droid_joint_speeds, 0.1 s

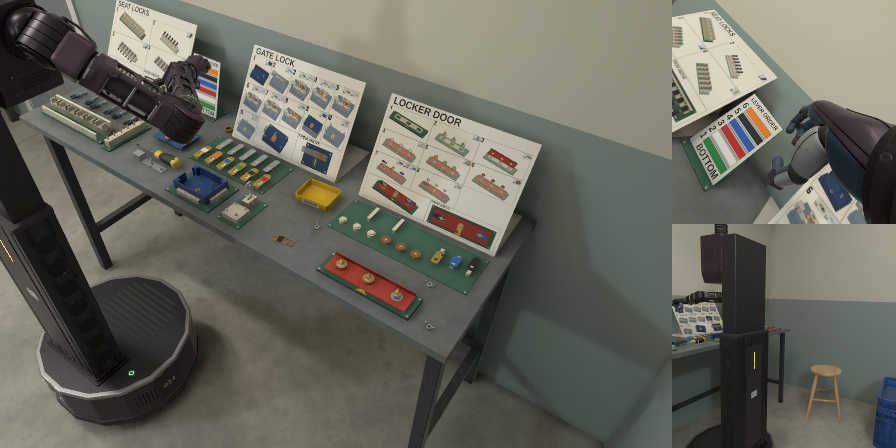R joints 33 40 -60 107 -5 -34 53, 537 -47 1000, 51 22 -83, 71 44 55, 23, tips 13 15 91, 14 64 91, 6 36 62, -9 34 55, -18 33 50. Torso joints 806. Base. Camera -453 -1283 1803, 59 43 -68, 59 -81 0

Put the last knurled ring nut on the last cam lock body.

[0.24, 0.10, -0.27, 0.14, 0.82, -0.80, -0.44, 0.71, 0.000, 0.000, 0.000, 0.000, 0.000, 0.000, 0.000, 0.000, 0.000, 0.000, 0.000, 0.000, 0.000, 0.000, 0.000, 0.006, 0.000, 0.000, 0.00]
